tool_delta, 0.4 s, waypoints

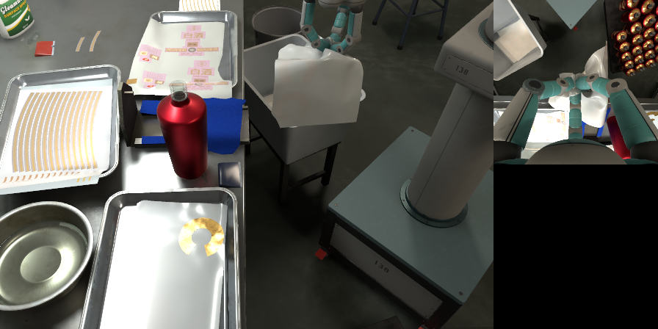R 171 517 755, 4 100 -1, -47 1 -88, 2, tips 0 -11 175, 10 4 174, -10 5 174. Camera 1428, 0 76 65, 100 0 0

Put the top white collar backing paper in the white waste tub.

R447368536501501499506t500519488i477488482m525487481
